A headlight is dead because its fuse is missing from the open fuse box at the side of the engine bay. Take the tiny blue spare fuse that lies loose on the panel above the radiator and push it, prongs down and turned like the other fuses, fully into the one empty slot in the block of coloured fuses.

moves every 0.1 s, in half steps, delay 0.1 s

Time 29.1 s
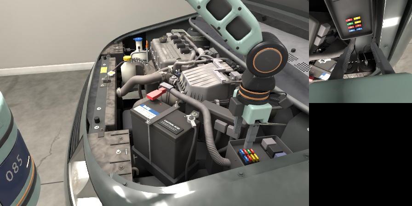C532 R554600359500600500515500401050e480482368

hold
hold
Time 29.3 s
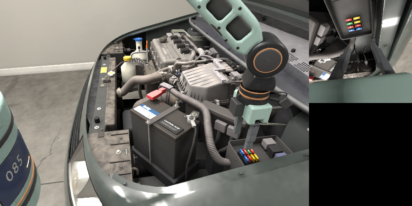C532 R554600359500600500515500401050e480482368

R498498500
hold
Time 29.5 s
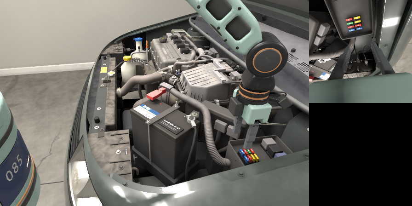C532 R554600359500600500515500401050e480482368

hold
hold
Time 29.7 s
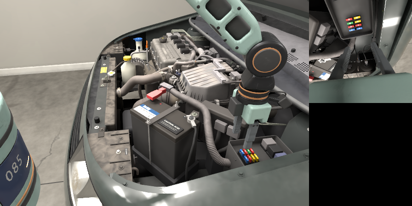C532 R554600359500600500515500401050e480482368

hold
R502500498
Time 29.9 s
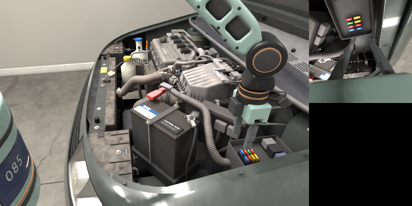C532 R554600359500600500515500401050e480482368

hold
R500500500
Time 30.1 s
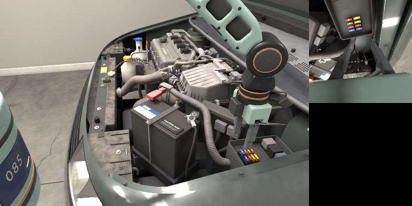C532 R554600359500600500515500401050e480482368

hold
hold
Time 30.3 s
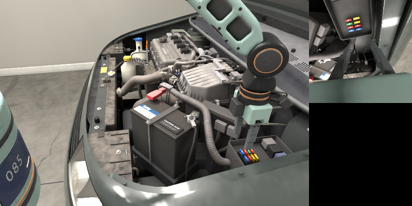C532 R554600359500600500515500401050e480482368

hold
hold
hold
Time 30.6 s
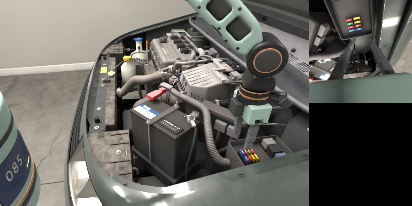C532 R554600359500600500515500401050e480482368

hold
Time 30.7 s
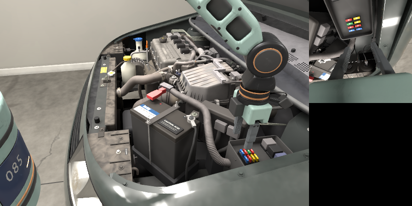C532 R554600359500600500515500401050e480482368

hold
hold
hold
R500500500
R500498502
hold
hold
hold
hold
hold
hold
hold
hold
hold
hold
hold
hold
hold
hold
R498498498
hold
R500500498
R500500496
hold
hold
hold
hold
R498498502
hold
hold
hold
hold
hold
hold
hold
hold
R498498500
hold
R500500500
R500498502
R500498502
hold
hold
hold
hold
hold
hold
hold
hold
hold
hold
hold
hold
hold
hold
hold
hold
hold
hold
R500500496
hold
hold
hold
R498498502
hold
hold
hold
hold
hold
hold
hold
hold
hold
hold
hold
R500500500
R500500502
hold
hold
hold
hold
hold
R500500498
hold
hold
hold
hold
hold
hold
hold
hold
hold
hold
hold
hold
hold
R500500500
R500498498
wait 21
R498498504
done
